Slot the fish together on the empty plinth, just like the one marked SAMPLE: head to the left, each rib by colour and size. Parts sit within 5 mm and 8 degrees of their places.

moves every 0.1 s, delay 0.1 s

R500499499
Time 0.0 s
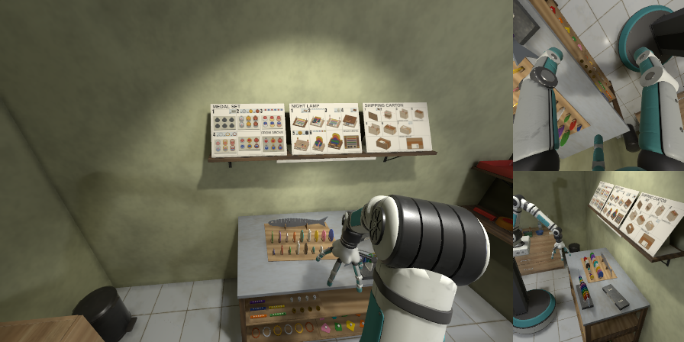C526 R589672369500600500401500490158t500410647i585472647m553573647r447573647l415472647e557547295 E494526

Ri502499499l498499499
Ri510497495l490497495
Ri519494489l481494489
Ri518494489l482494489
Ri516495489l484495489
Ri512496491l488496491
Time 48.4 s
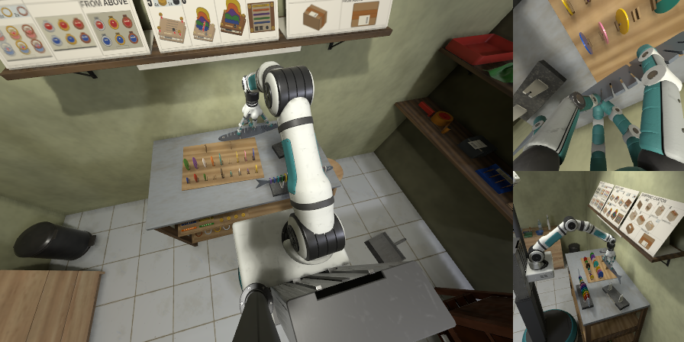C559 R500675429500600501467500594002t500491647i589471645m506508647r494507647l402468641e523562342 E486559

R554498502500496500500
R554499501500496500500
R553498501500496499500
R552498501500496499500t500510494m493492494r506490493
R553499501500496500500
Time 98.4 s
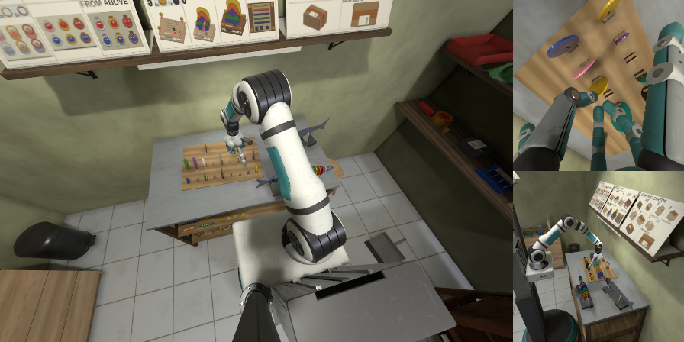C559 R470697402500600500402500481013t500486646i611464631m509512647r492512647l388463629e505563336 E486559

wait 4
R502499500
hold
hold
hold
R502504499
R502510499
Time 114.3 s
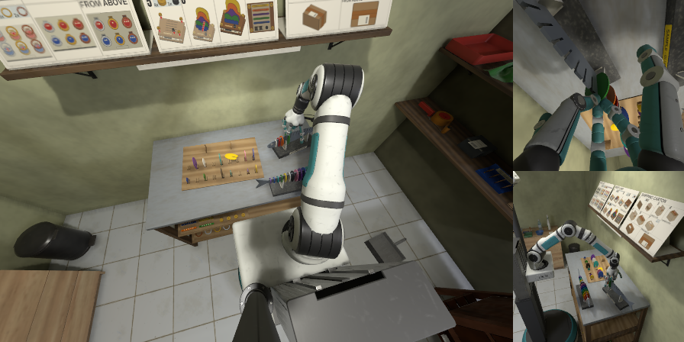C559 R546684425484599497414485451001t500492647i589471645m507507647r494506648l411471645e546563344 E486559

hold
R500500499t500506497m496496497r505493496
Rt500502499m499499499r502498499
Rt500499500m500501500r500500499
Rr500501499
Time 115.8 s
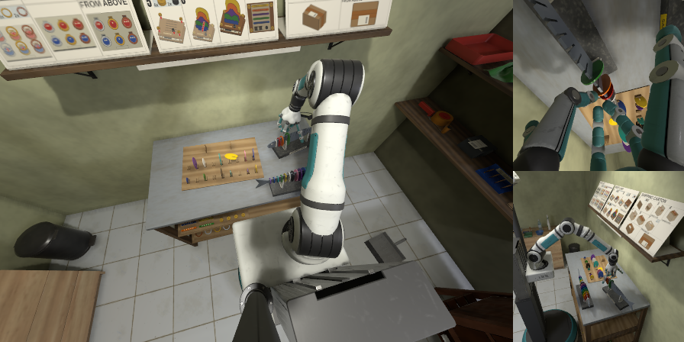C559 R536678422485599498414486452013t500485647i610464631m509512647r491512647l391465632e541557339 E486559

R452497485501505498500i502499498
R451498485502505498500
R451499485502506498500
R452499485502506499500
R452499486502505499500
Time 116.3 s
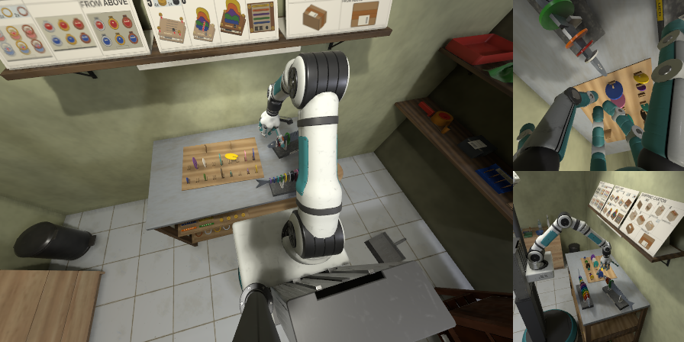C559 R509677414489599503408491461013t500485647i612463629m509512647r491512647l388463629e529552334 E486559

R451500486501505498500
R451501485501506498500
R452501486502506499500
R452502486502506499500
R452503485502506498500
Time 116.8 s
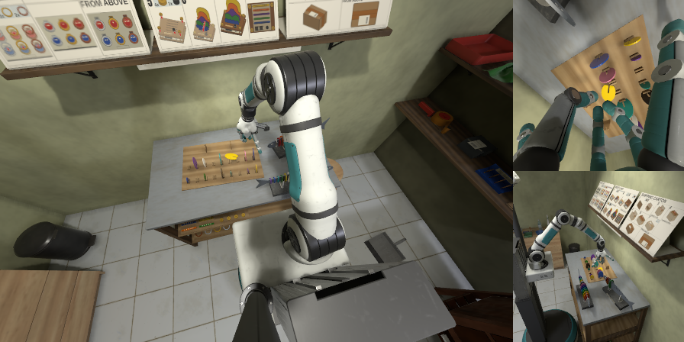C559 R482678407493600507404496471013t500485647i612463629m509512647r491512647l388463629e516551330 E486559

R452505486502505498500
R453507486501505499500
R454511486501505499500
R456515487502504499500
R462519488
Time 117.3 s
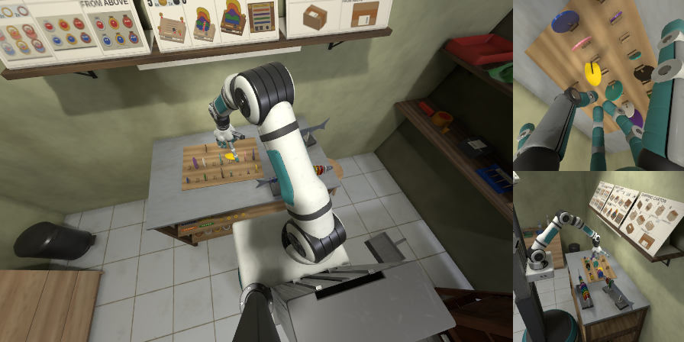C559 R455684400498599510402500481013t500485647i612463629m509512647r491512647l388463629e501557328 E486559

R470522490500501500500
R483522494
R493518497
R499509498
R501502499
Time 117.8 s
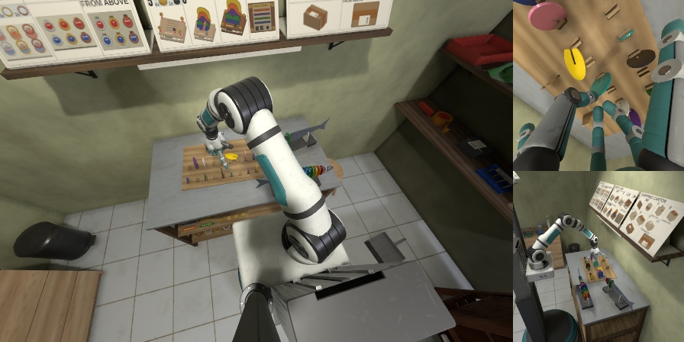C559 R446694397499599510402501481013t500485647i612463629m509512647r491512647l388463629e494564330 E486559

hold
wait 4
R502498500
hold
hold
hold
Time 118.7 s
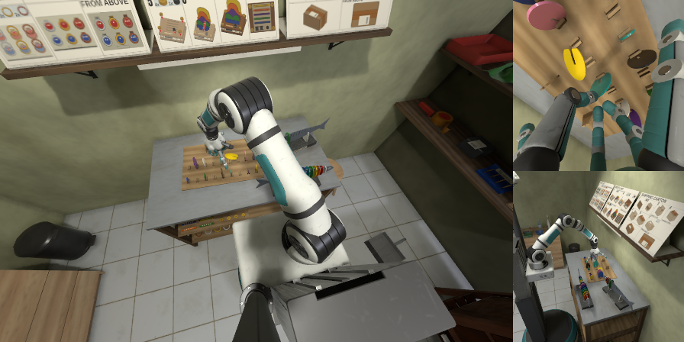C559 R446694397498599510402500481013t500485647i612463629m509512647r491512647l388463629e495564330 E486559

R501505499
R501511499
R501511499
R501506500
R502503499
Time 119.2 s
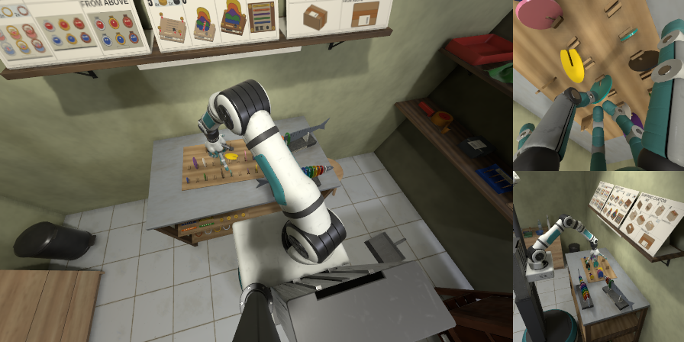C559 R446699397499599510402500481013t500485647i612463629m509512647r491512647l388463629e493567332 E486559

R502500499
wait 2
Rt500502500m499498500r502498500
R501500499t500505500m497496500r504495500
Rt500505500m497496500
R501500500t500505500m497495500r504495499
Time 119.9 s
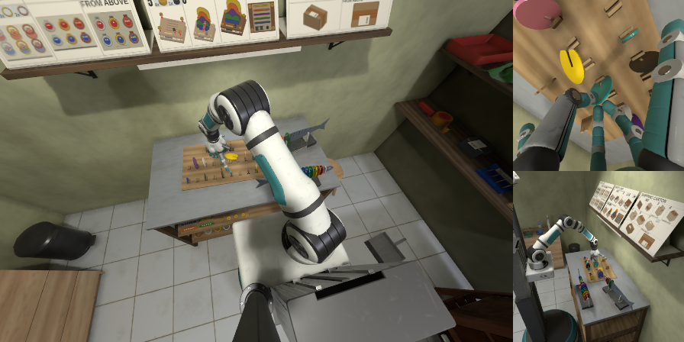C559 R446700397498599510402500481008t500488647i612463629m507510647r493509648l388463629e493567332 E486559

Rt500505500m496495501r505494501
R501498499t500502500m495494502
R501496499t500503498m496496498r504497497l500500501
R501493499t500506495i496502504m495495493r505494492l503501503
R502488499t500508494i494502505m495495492r506494492l506502505
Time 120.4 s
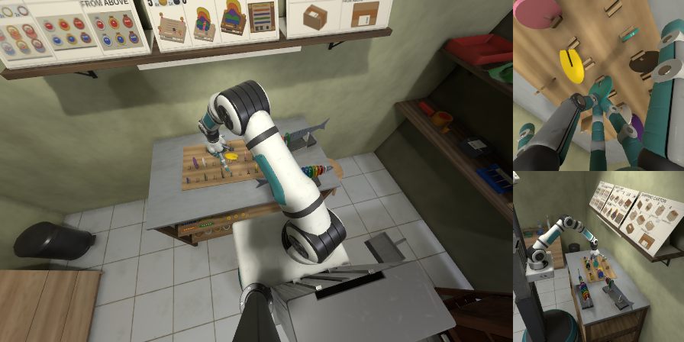C559 R446699397498599510402500481002t500490648i612463629m506506650r494506650l387463629e494566332 E486559

R502484499t500509496i494502505m494494494r507493494l506502505
R501482500t500507497i494502505l506502505
R501484500i494502505r506493496l506502505
R501490499i494502505l506502505
Ri494502504l506502504
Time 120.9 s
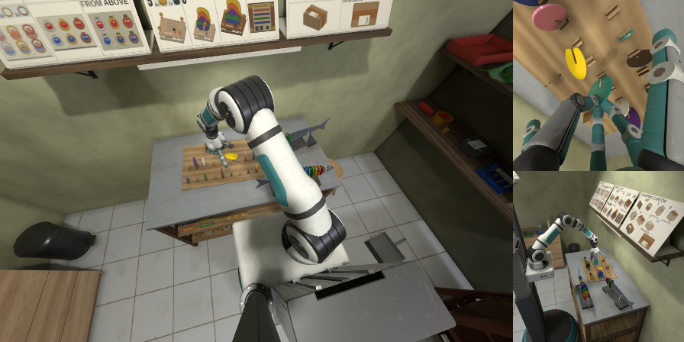C559 R446691397498599510402500481001t500493647i604466637m507507648r494507648l396466637e495562329 E486559

Ri495502504l506502504
Rl506502504
R501497500i496501502l507502504
R503487500i501500500
R506475500
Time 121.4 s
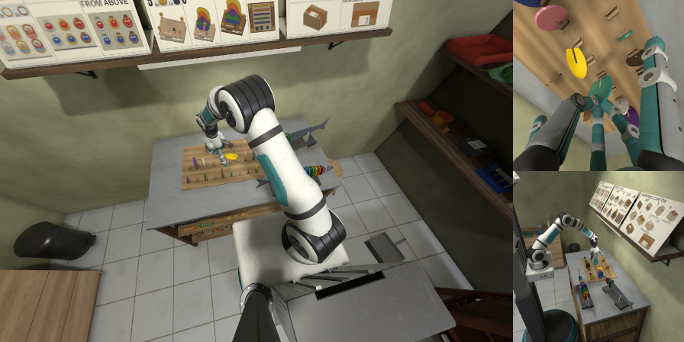C559 R446690397498599510402500481001t500493647i596469642m507507648r494507648l405469643e496561329 E486559

R513466502500499501500l503501502
R522462505500498501500
R532464508500497500500
R539469510500496500500
R543475512499495500500m493493495l499500499
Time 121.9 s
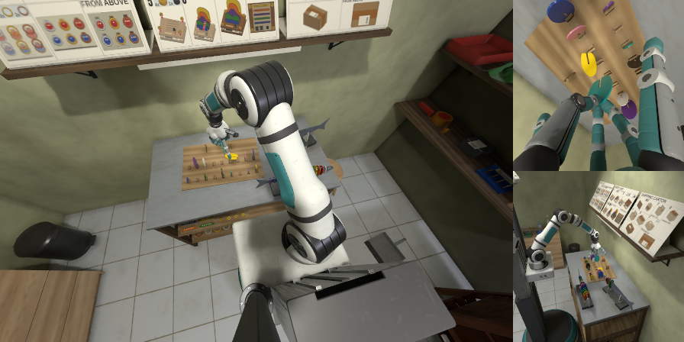C559 R458672400497599510403499478001t500493647i598468641m507507648r494507648l409470645e507550324 E486559

R546480513499495500500
R548484513500496500500
R549487512500496500500l502501500
R549489512500496500500
R549491513500496500500
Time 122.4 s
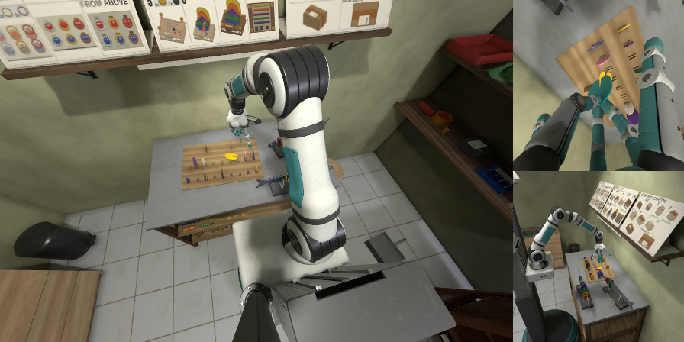C559 R483663408495599509405498469001t500493647i598468641m506507648r494507648l410471644e520545322 E486559

R550494514500495500500
R550496513500495500500
R550496513500496501500
R550496513500496500500
R550498513500496500500
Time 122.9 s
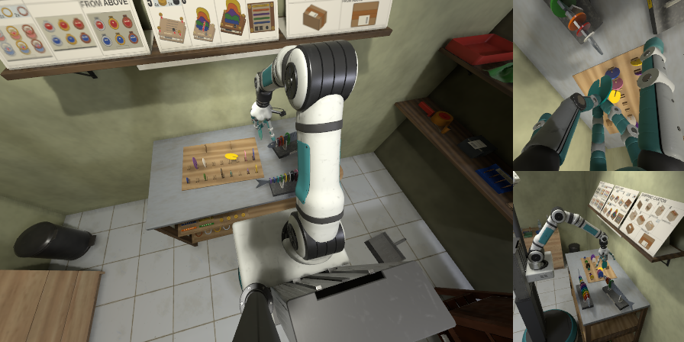C559 R510660415493599508408497461001t500493647i598468641m506507648r494507648l411471645e530544325 E486559

R550499513500496500500
R551500513500496500500
R550500513500497500500
R547500512
R543501511
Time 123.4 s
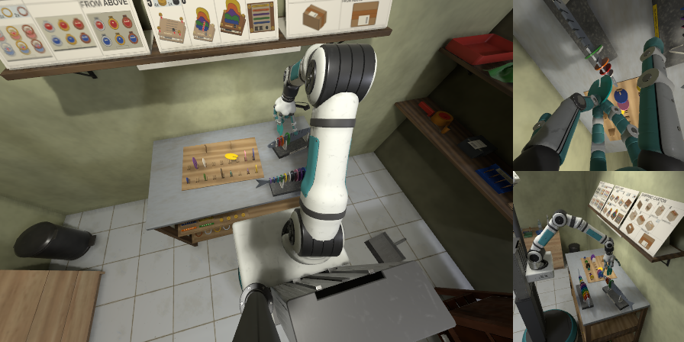C559 R537661423492599507411496455001t500493647i598468641m506507648r494507648l411471645e541548330 E486559

R534502509r507493494l500500501
R525503506
R513505503
R504506500
R500504499
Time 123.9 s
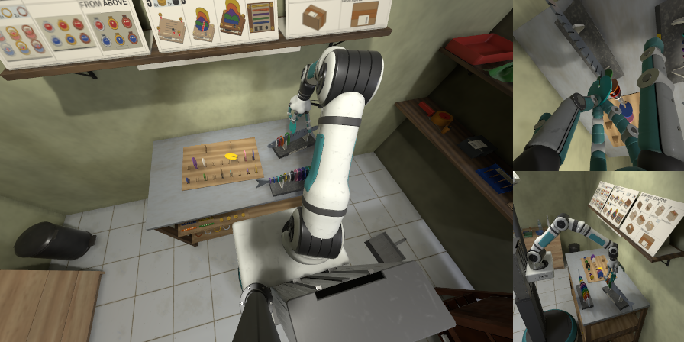C559 R551663427492599507411496455001t500493647i598468641m506507648r494507648l411471645e545551334 E486559

R500503498
hold
hold
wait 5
R499499499
hold
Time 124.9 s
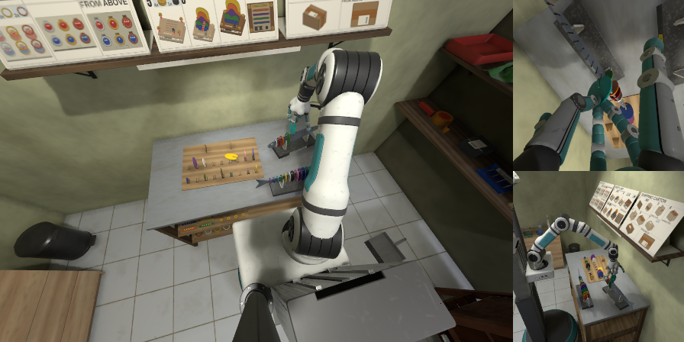C559 R551664427493599508411497455001t500493647i598468641m506507648r494507648l411471645e545552334 E486559

hold
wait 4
R500501499499499500500
R500505500497499500500
R500512500
R501517500
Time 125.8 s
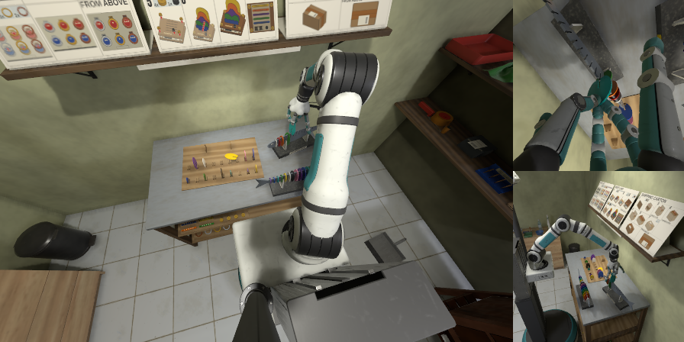C559 R550667427493600505411496454001t500493647i598468641m506507648r494507648l411471645e545554336 E486559

R501517499
R500513498
R500509498
R500507499
R500506499
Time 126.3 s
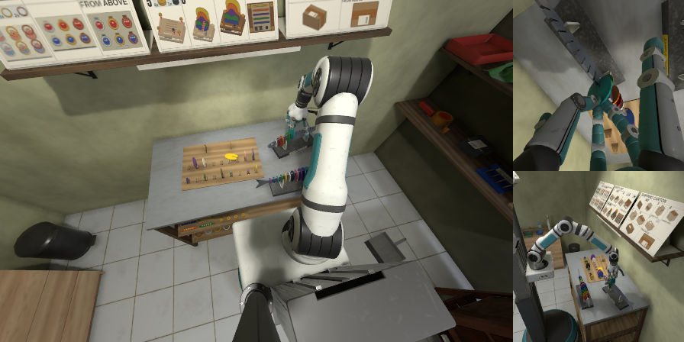C559 R550675427493600505411496454001t500493647i598468641m506507648r494507648l411471645e546557339 E486559

R500505499m492494495
R500504499
R501503499m494493495r507494495
hold
hold
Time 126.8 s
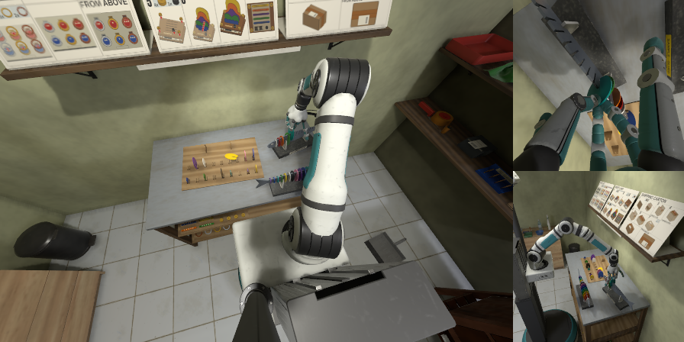C559 R551677427493600505411496454001t500493646i598468641m506507648r494507648l411471645e546558340 E486559

R500499499
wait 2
R500505499
R500511499
R500512499
R500509499
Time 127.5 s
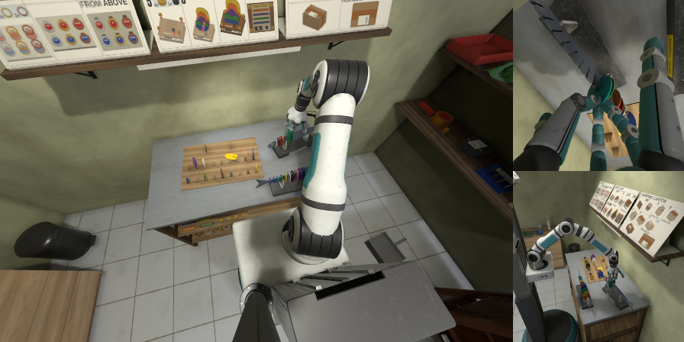C559 R550680427493600505411496454001t500493646i598468641m506507648r494507648l411471645e546559341 E486559

R501506499
R501504499
Rm493494495
R500500499
Rm494493495
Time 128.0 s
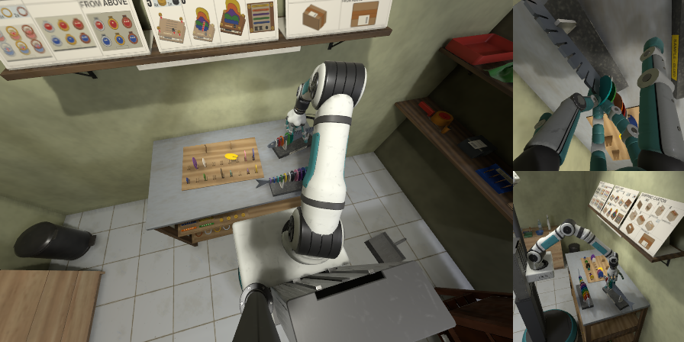C559 R551683427493600505411496454001t500493646i598468641m506508648r494507648l411471645e546561342 E486559

Rr506492495
Rt500505497i501499499m496495496r505494496
Rt500502499i501500500m498498499r502498499
R500500499t500499500m500501500r500501500
hold
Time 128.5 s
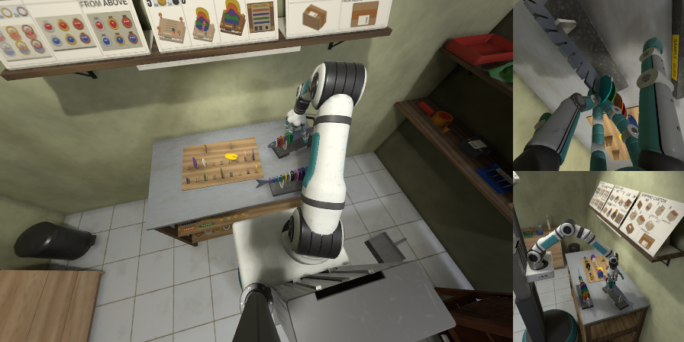C559 R551683427493600505411496454003t500492647i598468642m507508648r494508649l411471645e546561342 E486559

Rt500499500m500501500r500501500
R500498499i499500501m500501499r500501499
R500497499t500497499i500500501m502502499r498502499
R500494499t500494500i504498497m503504499r497504499l492497496
R501491499i507497494m502503499r498503499l487496492
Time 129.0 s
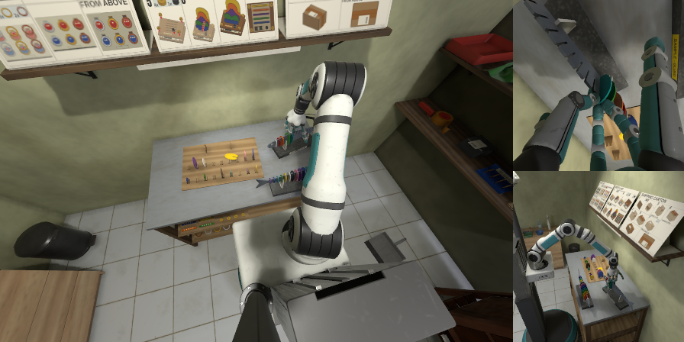C559 R550683427493600505411496454009t500488646i599468641m508510647r492510648l409471645e546560342 E486559

R501488499t500497500i509497493m500502499r499502499l487496492
R499486497i508498494l488496492
R490487490500501500500i512496490m499500500r501500500l488496491
R479489482499501500500i508497492l491497492
R468492474497503499500i506498494
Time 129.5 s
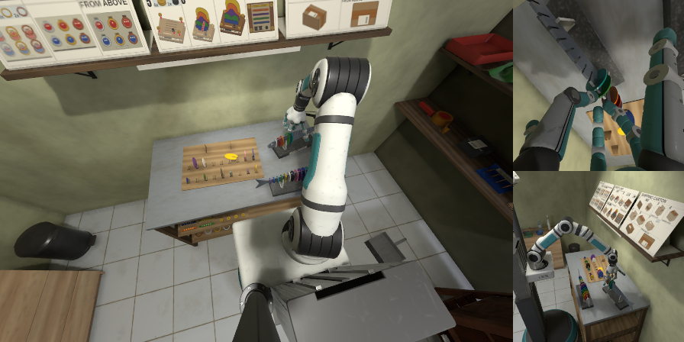C559 R546676423493600505411495455013t500485646i610464632m509512647r491512647l390464632e543555337 E486559

R462496468495505497500l497499497
R459498465494507497500
R459499465494507497500
R459502465494506497500
R460505465493506497500l496499497
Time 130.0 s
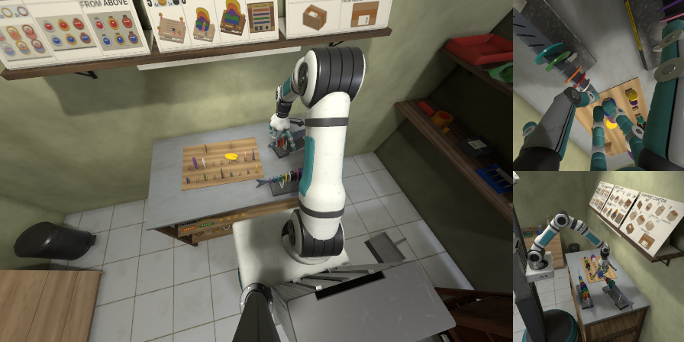C559 R524676405499600495406497466013t500485646i612464629m508512647r492512647l390464631e533548330 E486559

R460509466493507497500
R462514467494507497500l498499498
R465523469494507498500
R469530473494506498500
R477537480496504499500
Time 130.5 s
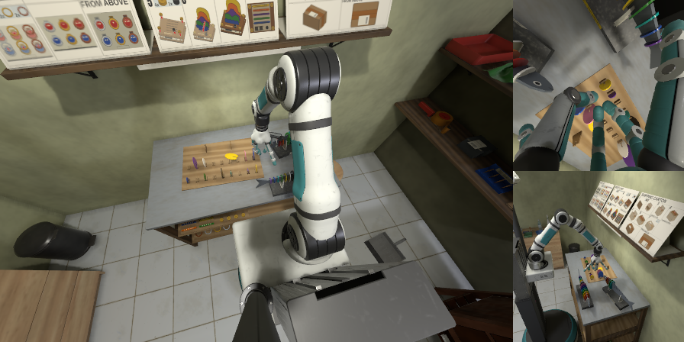C559 R504687387504599483402500479013t500485646i612464629m508512647r492512647l387463629e521550331 E486559

R486538487498502500500
R494532492499501500500
R498523496
R500511498
R501502499
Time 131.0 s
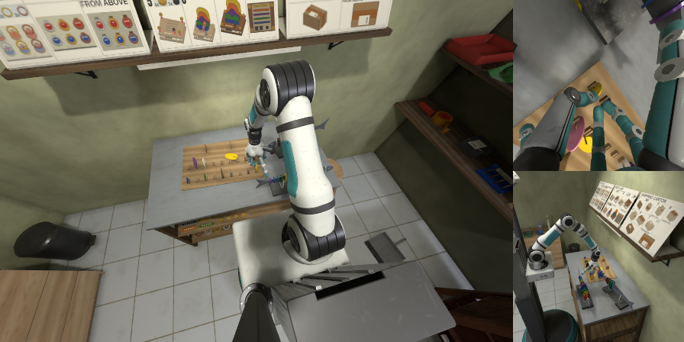C559 R499702383504598481402500481013t500485646i612464629m508512647r492512647l387463629e517558337 E486559

hold
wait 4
R502499500
hold
hold
hold
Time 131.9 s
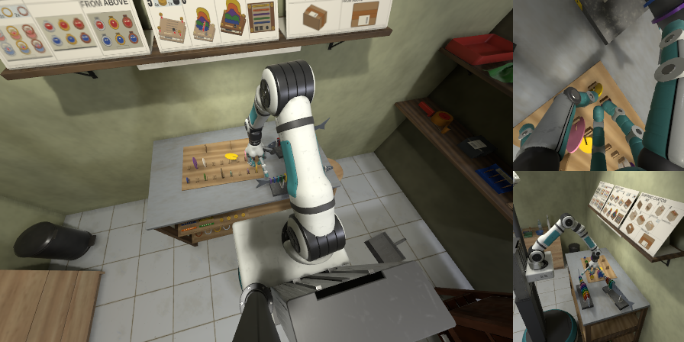C559 R499702383504598481402500481013t500485646i612464629m508512647r492512647l387463629e517558337 E486559

R501506500
R501513499
R501512499
R501507499
R501503500
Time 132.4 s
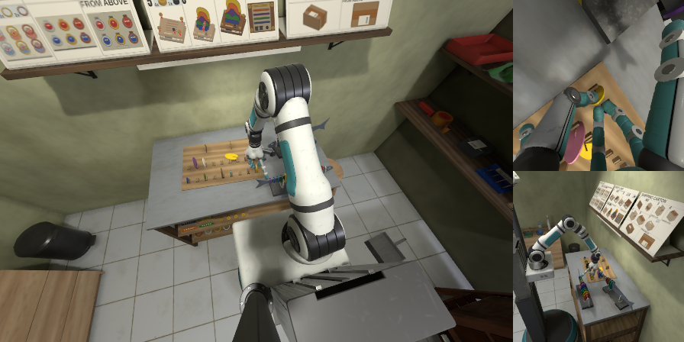C559 R499707383504598481402500481013t500485646i612464629m508512647r492512647l387463629e516561340 E486559

hold
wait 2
Rt500503501m498497500r502497500
R501500499t500504501m497495500r503495500
Rt500505500r503495500
R501501499t500506500m496495500r504495500
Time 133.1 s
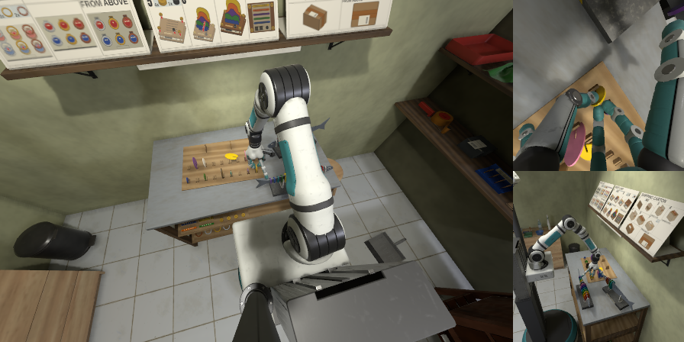C559 R499707384504598481402500481007t500488647i612464629m507509647r493509647l387463629e516562340 E486559

R501500499t500506499m495494501r505494501
R501498499t500501499
R501496499t500504497i498500502m496496495r505495495l502501501
R502493499t500507495i496501504m495494492r506494492l505502505
R502488500i494502505l506502505
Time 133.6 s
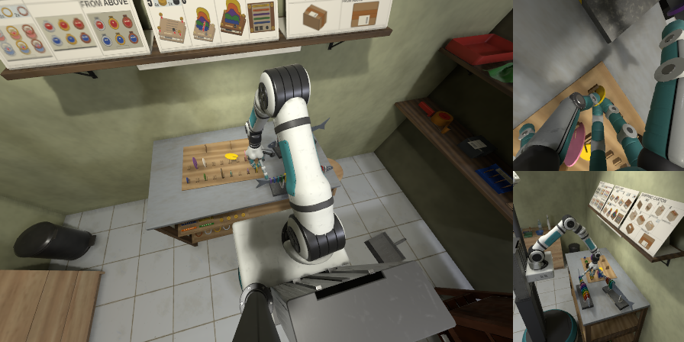C559 R499707383504598481402500481001t500490647i612464630m506506649r494505649l389464630e516561339 E486559

R501484500t500509496i494502505m494494495r506494494l506502505
R501483499t500507497i494502505r506493496l507502506
R501484499i494502505l505502504
R501490500i494502504
Ri494502504m493492494l502501501
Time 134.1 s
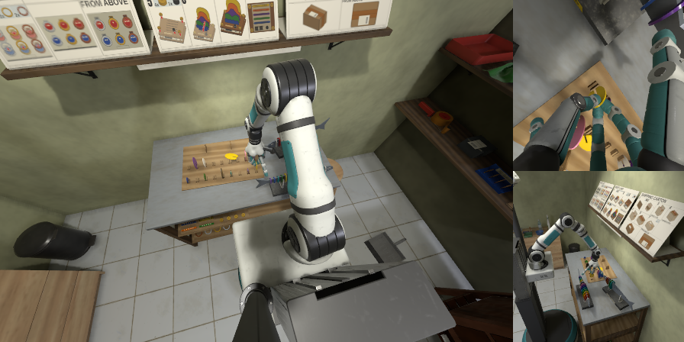C559 R499699384504598482402500481001t500492647i603466637m506507648r494507648l399467639e517557336 E486559

Ri494502504
R501499499i493502504l502501501
R501497499i493502504m493493495r506493495l504501503
R503488500i494502503l505502503
R506477502i495502502l504501502
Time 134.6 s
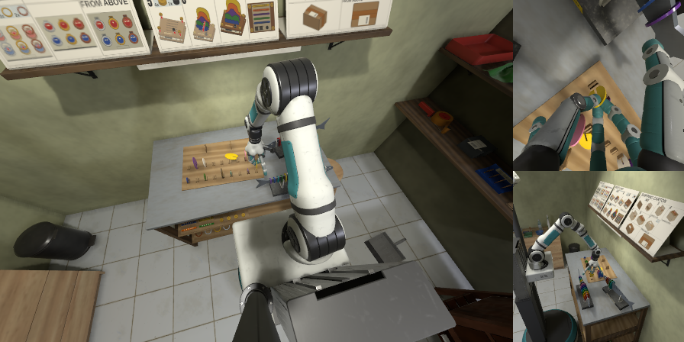C559 R500698384504598481402500481001t500492647i594469643m506507648r494507649l402468641e518555335 E486559

R514468506500499500500l500500499
R523465511500497500500i498501501l501500500
R532468516500496501500l503501502
R538474520500496500500r506494495l505502503
R541480522500496500500
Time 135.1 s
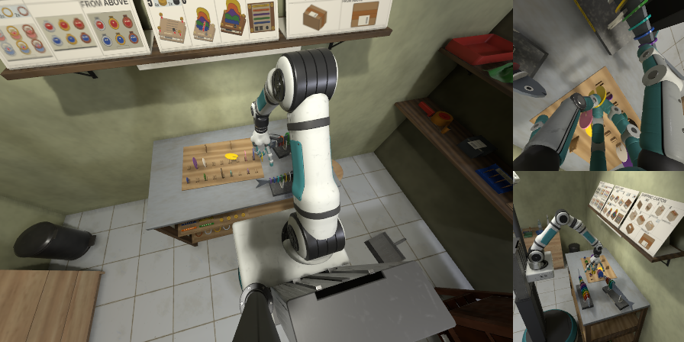C559 R511681390504598482403499477001t500492647i590471645m506507648r494507649l406470643e526549330 E486559

R542484523501495500500m493493494l501500500
R544488523501495500500r505494496l501500500
R544490523500495500500
R544493524500495500500l502500501
R544495525501495500500
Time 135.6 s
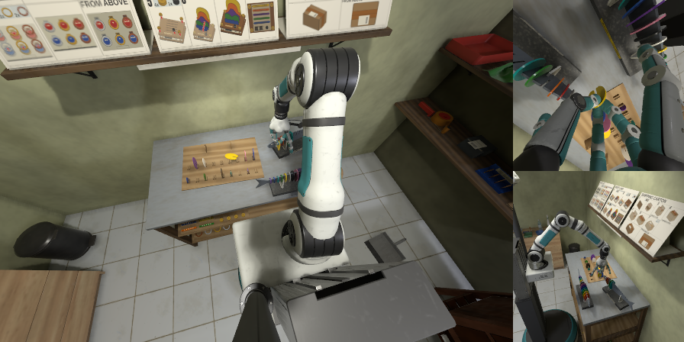C559 R534674403505598483405499468001t500492647i589471645m506507648r493507648l410471645e536551334 E486559

R544496525501495500500
R544496525501496499500
R543497526501496499500
R542499528501495500500
R541500529501495500500
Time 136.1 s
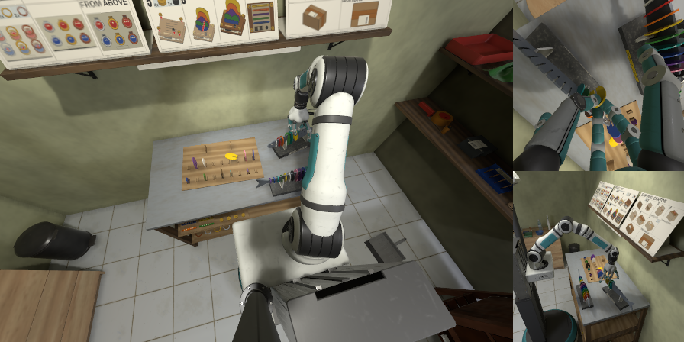C559 R558673418506599484409499460001t500492647i589471645m506507647r493507648l411471645e546560342 E486559

R539499530501496500500
R534499532
R528499532m492493494r505495496
R516500528
R505500522
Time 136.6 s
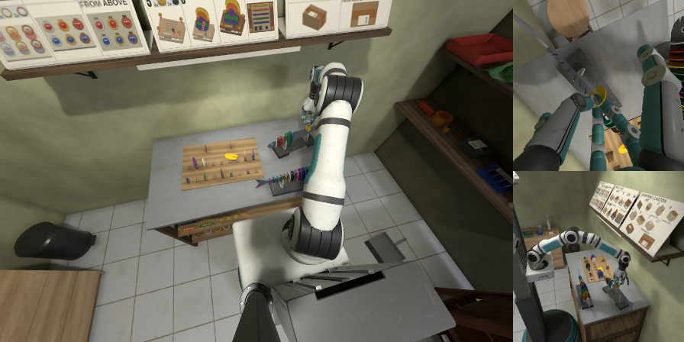C559 R577673436506599485410499456001t500492647i589471645m506507647r493507648l411471645e554578352 E486559

R500502512r507493495
R499505503
R500504499
R500503498t499507496m495493496
Rt499507496
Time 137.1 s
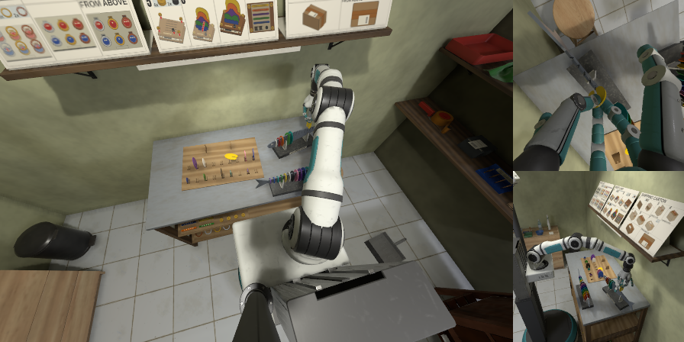C559 R577675441506599485410499455001t500492647i589471645m506507648r493507648l411471645e554583354 E486559

Rt499507496
Rt499507496m494493495
Rt499507496r506492495
hold
hold
